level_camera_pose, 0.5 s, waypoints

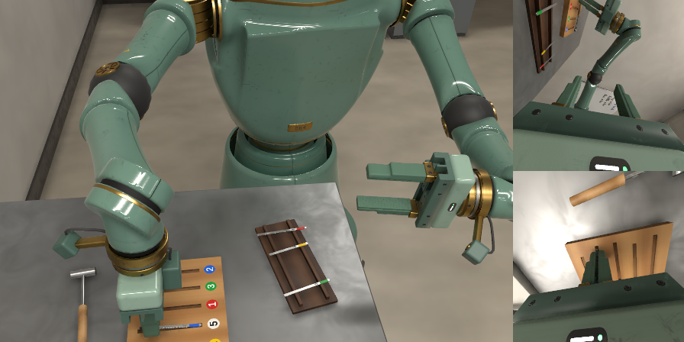R -134 589 406, -1 100 -6, -13 6 99, 3. L 157 477 544, -100 -4 3, 4 -98 -20, 60. Camera 1417, 0 63 77, 100 0 0
R466647351499600494487506599003 L539619386400496503504402480060

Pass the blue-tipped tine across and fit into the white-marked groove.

R466647352499600494487506599014
